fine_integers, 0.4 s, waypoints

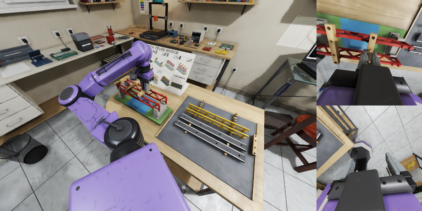R 398 -256 243, 0 0 -100, -1 -100 0, 94. L 252 540 160, 0 1 -100, 44 -90 -1, 15. Head 62 47. Camera 87 71 549, 32 60 -73, 88 -47 0
39755,-25640,24256,-31385,145,-10,9400,25240,54034,16005,-30488,-7075,19,1480,10828,8192

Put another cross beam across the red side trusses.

39765,-25643,24248,-31383,143,-7,9400,25297,54024,15263,-30486,-7062,14,47,10799,8194
